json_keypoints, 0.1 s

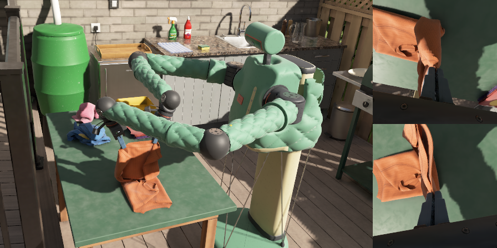R 665 46 996, 34 0 -94, 0 -100 0, 2. L 815 48 996, -34 0 -94, 0 -100 0, 3. Base. Camera 1232 1521 1856, -40 -81 -44, -91 41 7
{"right": {"points": [623.4, 46.2, 1109.0, 664.5, 57.3, 996.3, 664.5, 34.9, 996.3]}, "left": {"points": [856.5, 48.1, 1108.9, 815.4, 36.2, 996.2, 815.3, 58.8, 996.1]}, "base": [0.0, 0.0, 0.000]}

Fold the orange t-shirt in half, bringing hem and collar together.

{"right": {"points": [622.2, 1.4, 1103.3, 663.7, 17.6, 991.4, 663.7, -2.6, 990.3]}, "left": {"points": [854.6, 2.2, 1104.4, 813.9, -2.7, 991.1, 813.8, 18.5, 992.2]}}
